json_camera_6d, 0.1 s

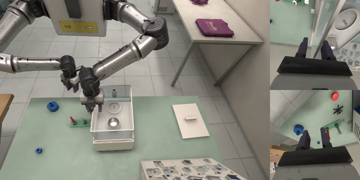R -377 -9 855, -15 72 67, 94 32 -14, 34. L -192 85 675, -6 73 68, 99 -1 10, 42. Base. Camera 877, 8 -58 -81
{"right": {"position": [-0.377, -0.009, 0.855], "rotation": [0.314, -0.611, 0.726, 0.938, 0.319, -0.137], "gripper": 0.034}, "left": {"position": [-0.192, 0.085, 0.675], "rotation": [-0.082, -0.682, 0.727, 0.995, -0.009, 0.103], "gripper": 0.042}, "base": [0.000, 0.000, 0.000]}

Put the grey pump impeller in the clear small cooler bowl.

{"right": {"position": [-0.372, -0.005, 0.853], "rotation": [0.283, -0.626, 0.727, 0.949, 0.294, -0.116], "gripper": 0.034}, "left": {"position": [-0.192, 0.079, 0.671], "rotation": [-0.081, -0.682, 0.727, 0.995, -0.009, 0.103], "gripper": 0.042}, "base": [0.000, 0.000, 0.000]}
